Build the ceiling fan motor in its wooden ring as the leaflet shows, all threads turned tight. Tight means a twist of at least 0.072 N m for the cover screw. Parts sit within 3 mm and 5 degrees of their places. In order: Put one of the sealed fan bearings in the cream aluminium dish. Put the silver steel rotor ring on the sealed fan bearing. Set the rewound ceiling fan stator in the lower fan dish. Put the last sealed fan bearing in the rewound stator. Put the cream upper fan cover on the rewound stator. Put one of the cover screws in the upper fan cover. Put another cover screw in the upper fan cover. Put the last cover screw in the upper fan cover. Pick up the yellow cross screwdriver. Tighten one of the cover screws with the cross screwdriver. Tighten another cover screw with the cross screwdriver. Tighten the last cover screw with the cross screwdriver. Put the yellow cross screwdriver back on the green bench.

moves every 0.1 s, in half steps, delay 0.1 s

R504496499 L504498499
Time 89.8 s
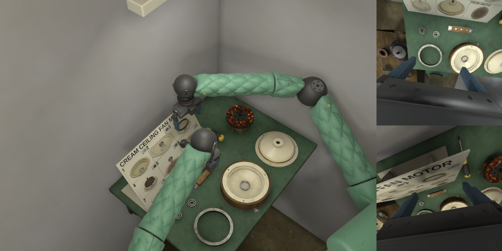C552 R483821502500600500572500569110e609784506 L500812431500600500572500569110e451777317

R504486501504502499500
R507470505510504499500
R511444505520506499500
R512420500526508499500
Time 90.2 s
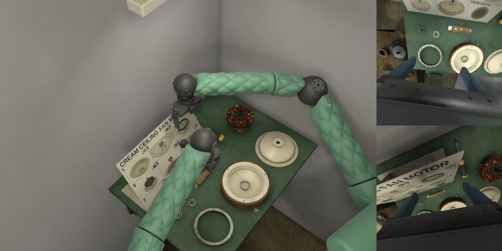C552 R484816503501600508574494567110e609780504 L500812431500600500572500569110e451777317

R511400492530508500500
R510396487532508500500e484436456
R508398483530506500500e483436452
R507398479529504502500e485436450
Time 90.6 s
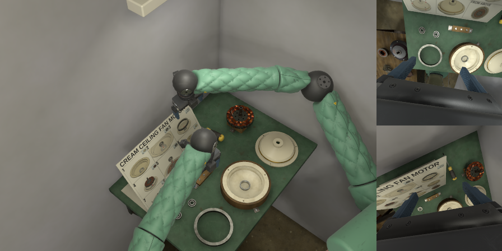C552 R486794500503595530577479560110e609764495 L500812431500600500572500569110e451777317

R509398477529502502500e492422437
R510396470529500502500e493422432
R510398468527498502500e492434439
R510398466526498501500e494428428
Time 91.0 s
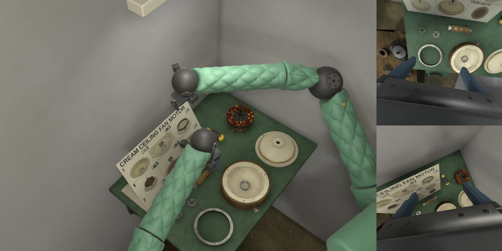C552 R487772494501587549578468554110e611746482 L500812431500600500572500569110e451777317

R512400466526496501500e497434430
R513400460526494501500e496450440
R515404462524494501500e495464450
R515402460524492501500e497464450
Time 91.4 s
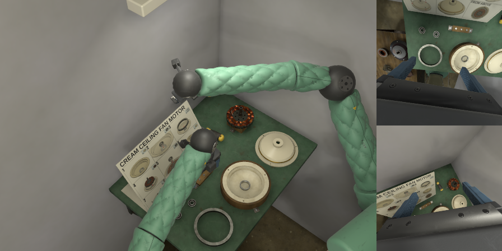C552 R489751486499576565576458549110e613732468 L500812431500600500572500569110e451777318

R517404459524490501500e502466451
R518404455524488501500e504466453
R520406453524488501500
R522408453524486499500
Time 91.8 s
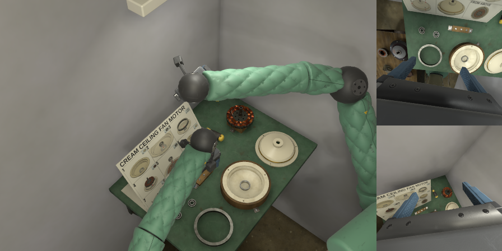C552 R492731476493563578572450547110e618723457 L500812431500600500572500569110e451777318

R526408452524484499500
R530410452524482499500
R534412449524480499500
R535414447524478497500
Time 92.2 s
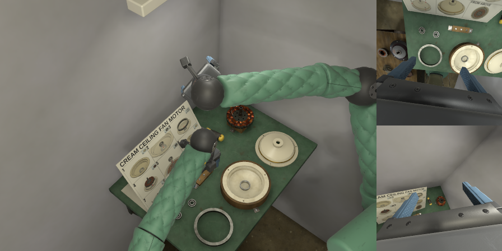C552 R498709464481546587564439547110e626716449 L500812431500600500572500569110e451777318

R537420447524476497500
R541424444524472497500e540488499
R538438453520476495500
R530456470514482496500
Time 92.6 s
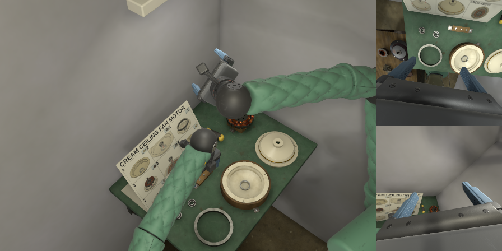C552 R505695453467534588554430547110e637712446 L500812431500600500572500569110e451777318

R516476484508490499500
R507492493
R504498497
hold
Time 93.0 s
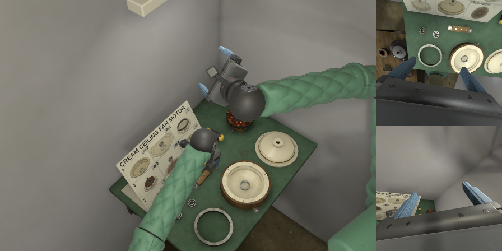C552 R506693451464531588551428546110e640711446 L500812431500600500572500569110e451777318

L504496499
hold
hold
R508496501
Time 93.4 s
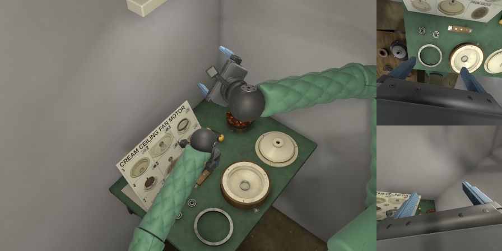C552 R506693451464531588551428546110e640711446 L500812431500600500572500569110e451777318

R510494501
hold
hold
hold
L500512500500496500496
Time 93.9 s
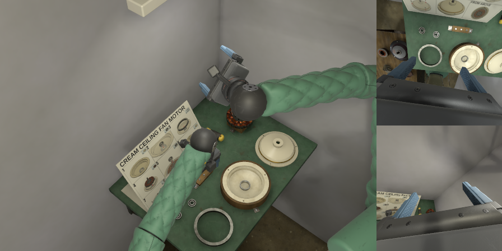C552 R507692451464531588551428547110e641711446 L500812431500600500572500569110e451777318

L494532503500490500486
L488560504500484500500
L484580504500480502487e486536500
L480592505500476502500e486536500
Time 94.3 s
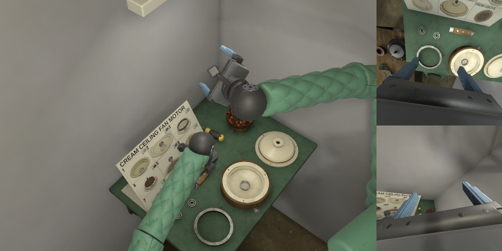C552 R507692451464531588551428547110e641711446 L498822432500600500566500575087e449782317

L480594505500474500489e484540500
L480594505500474500500e484544502
L478592505500476500490e484546502
L478592505500476500500e487544506
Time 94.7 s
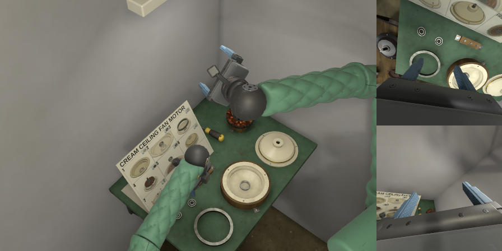C552 R507692451464531588551428547110e641711446 L493843433500600500550500587067e446790317

L480594505500476502491e487544508
L482590504500476502500e487544508
L482578504502478500500e489542506
L488556504502486500500e493530507
